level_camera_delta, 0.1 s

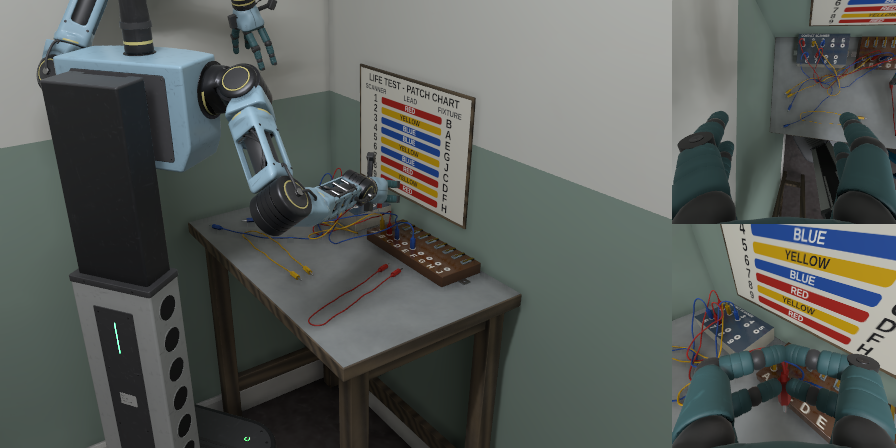R 108 678 1615, 33 40 85, 94 -7 -33, 0, tips 19 -4 110, 19 7 111, -19 9 109, -19 -10 108. L -221 353 1786, 9 96 27, 59 17 -79, 112, tips 19 66 131, 19 -66 131, -19 -66 131, -19 66 131. Base. Camera 853, -1 43 90, 100 2 0

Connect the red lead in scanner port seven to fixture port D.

R542517491527534485500t500505496i500491493m500494496r500506496 L500500500 B500500500
